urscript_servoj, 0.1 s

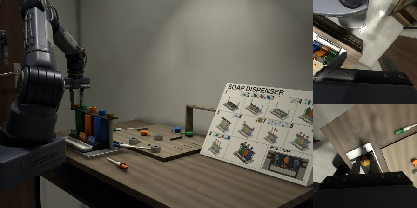R joints -50 61 -46 77 23 62 147, 525 -6 932, 0 0 -100, 66 -75 0, 26. L joints -25 -8 -8 110 -20 85 20, 311 231 1123, 0 0 -100, 0 100 0, 110. Torso joints 518. Base. Camera -790 -903 1192, 92 37 -16, 37 -93 0
servoj([-0.8753, 1.0654, -0.8062, 1.3378, 0.4014, 1.0871, 2.5621]) # right
rq_move(194) # right
servoj([-0.4322, -0.1405, -0.1460, 1.9163, -0.3572, 1.4750, 0.3432]) # left
rq_move(0) # left
set_torso([0.518])
set_base([0.000, 0.000, 0.0000])

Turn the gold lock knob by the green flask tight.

servoj([-0.8793, 1.0704, -0.8139, 1.3375, 0.4101, 1.0891, 2.5934]) # right
rq_move(217) # right
set_base([0.000, 0.000, 0.0006])
